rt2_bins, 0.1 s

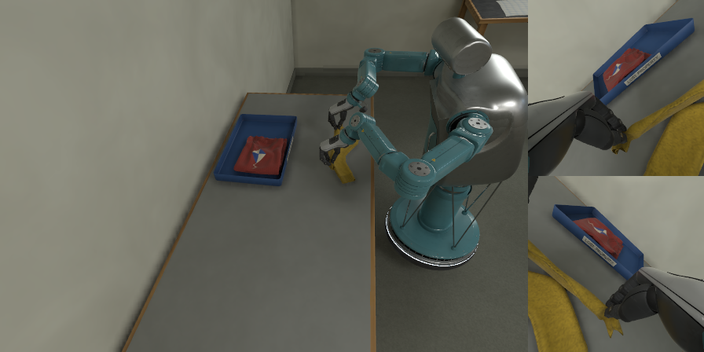R 551 7 88, 0 0 -100, 100 -8 0, 0, tips 16 39 126, 22 51 126, 7 51 125. L 563 234 88, 0 0 -100, -99 -10 0, 0, tips 14 -37 125, 22 -49 125, 4 -48 125. Base. Camera 509 1142 962, 25 -65 -72, -97 -23 -12

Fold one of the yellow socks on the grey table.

0 122 129 126 128 128 130 255 128 128 128 128 128 128 128 128 128 122 129 126 128 128 129 255 128 128 128 128 128 128 128 128 128 128 128 128
